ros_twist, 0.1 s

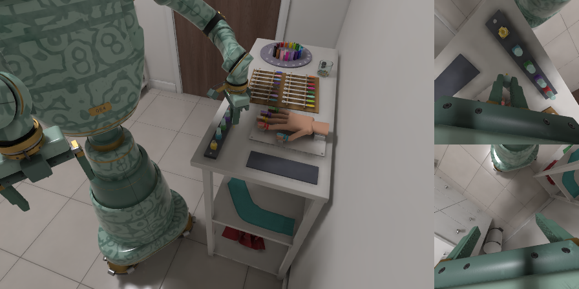R 380 -154 1059, 0 0 -100, 0 100 0, 110. L 281 371 900, 0 0 -100, -95 30 0, 15. Base. Camera 800 -73 1486, -56 40 -72, 59 81 0

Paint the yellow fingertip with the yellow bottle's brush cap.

right_twist: {linear: {x: 0.000, y: 0.000, z: 0.000}, angular: {x: 0.00, y: 0.00, z: 0.00}}
right_gripper: {position: 0.110}
left_twist: {linear: {x: -0.001, y: 0.224, z: -0.002}, angular: {x: 0.00, y: 0.00, z: 0.00}}
left_gripper: {position: 0.007}
cmd_vel: {linear: {x: 0.000, y: 0.000}, angular: {z: 0.00}}
